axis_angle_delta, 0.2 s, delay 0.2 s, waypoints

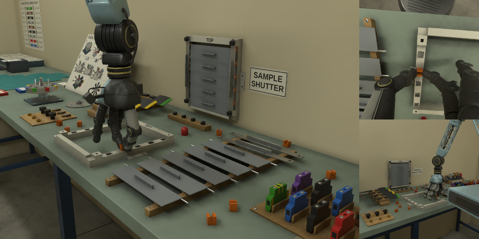R 512 66 891, 1 -2 -100, -20 98 -2, 8, tips 0 -16 175, 30 97 176, 0 15 177, -30 95 176. Camera 214 -790 1225, 46 84 -29, 88 -48 0

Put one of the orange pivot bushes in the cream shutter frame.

position: 0.3 0.1 -0.2; rotation: -0.55 0.00 -0.83 0.1; gripper: 0.0; thumb: 0.0 0.8 -0.4; index: 0.0 -0.1 0.0; middle: 0.0 -1.8 -0.8; ring: 0.0 0.0 0.0
